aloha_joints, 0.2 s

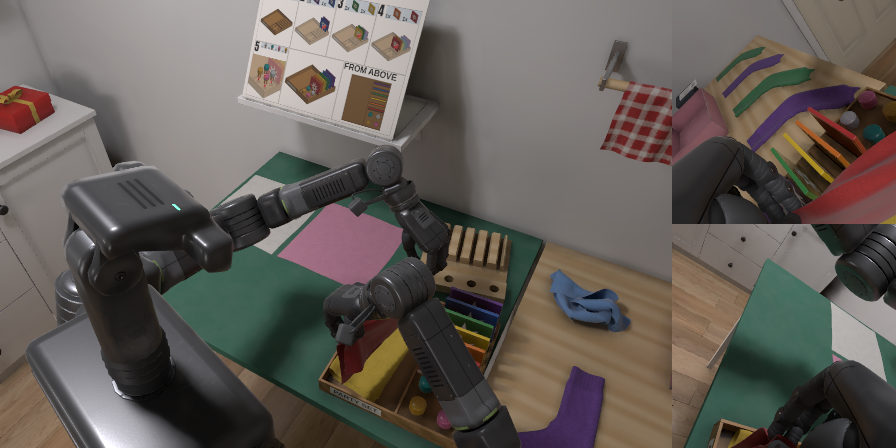R joints 63 23 -49 120 81 -91 -8, 335 3 189, 0 -3 -100, -4 100 -3, 0, tips 16 42 122, 21 56 125, 4 58 125, -12 52 122, -27 55 109. L joints 76 17 -51 70 87 -84 -41, 553 16 190, 0 -3 -100, -6 100 -3, 0, tips 17 -44 122, 22 -58 126, 4 -56 125, -12 -51 122, -27 -54 109. Torso joints 263. Base. Camera -43 -396 956, 50 55 -67, 72 -69 -3
[1.322, 0.288, -0.897, 1.224, 1.514, -1.468, -0.715, 0.00, 0.017, -0.044, 0.122, 0.022, -0.058, 0.126, 0.004, -0.056, 0.125, -0.012, -0.051, 0.122, -0.027, -0.054, 0.109, 1.099, 0.399, -0.863, 2.099, 1.421, -1.596, -0.142, 0.00, 0.016, 0.042, 0.122, 0.021, 0.056, 0.125, 0.004, 0.058, 0.125, -0.012, 0.052, 0.122, -0.027, 0.055, 0.109, 0.263, 0.000, 0.000, 0.000]

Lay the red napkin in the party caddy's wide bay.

[1.308, 0.304, -0.886, 1.235, 1.495, -1.431, -0.674, 0.00, 0.017, -0.058, 0.116, 0.020, -0.046, 0.121, 0.005, -0.052, 0.123, -0.012, -0.051, 0.122, -0.027, -0.054, 0.109, 1.103, 0.409, -0.854, 2.053, 1.466, -1.606, -0.243, 0.00, 0.017, 0.056, 0.116, 0.020, 0.046, 0.121, 0.004, 0.054, 0.123, -0.012, 0.052, 0.122, -0.027, 0.055, 0.109, 0.263, 0.000, 0.000, 0.000]
